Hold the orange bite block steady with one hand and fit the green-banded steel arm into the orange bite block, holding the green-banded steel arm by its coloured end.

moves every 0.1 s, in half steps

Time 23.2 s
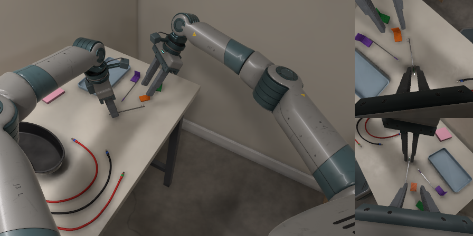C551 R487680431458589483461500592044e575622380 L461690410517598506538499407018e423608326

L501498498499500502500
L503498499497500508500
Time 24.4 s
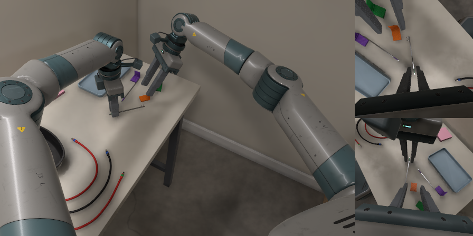C551 R487680431458589483461500592044e575622380 L461690410500600500539500408018e433603332

L503498497
L501500496
L501502496
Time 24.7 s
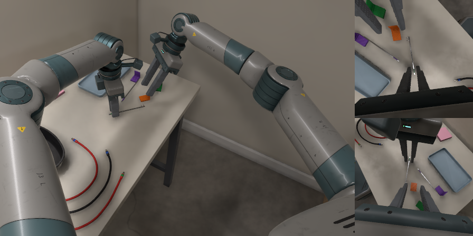C551 R487680431458589483461500592044e575622380 L462690410500600500539500408018e433603332

L501504496
L501506496
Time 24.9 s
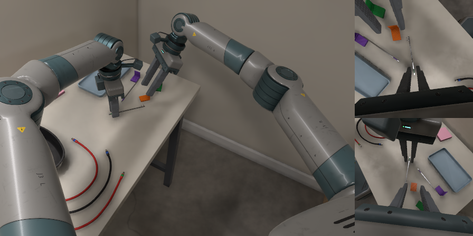C551 R487680431458589483461500592044e575622380 L462691410500600500539500408018e433603332

L501506496
L501504498
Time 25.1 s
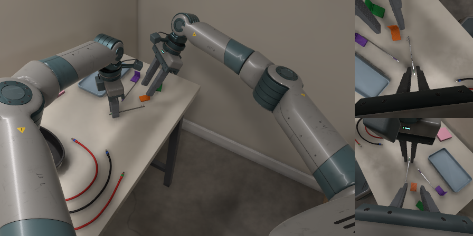C551 R487680431458589483461500592044e575622380 L462691410500600500539500408018e433604332

L501498498
hold
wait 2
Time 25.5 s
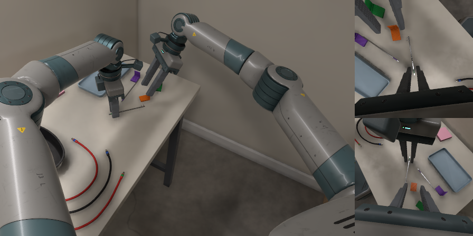C551 R487680431458589483461500592044e575622380 L462691410500600500539500408017e433604332

hold
hold
L501498498500500500482
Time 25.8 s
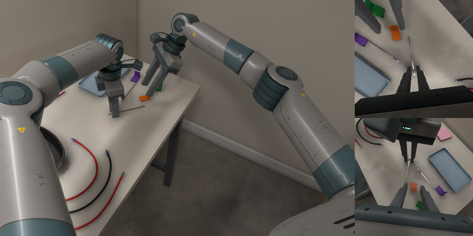C551 R487680431458589483461500592044e575622380 L462691410500600500539500408017e433604332

hold
hold
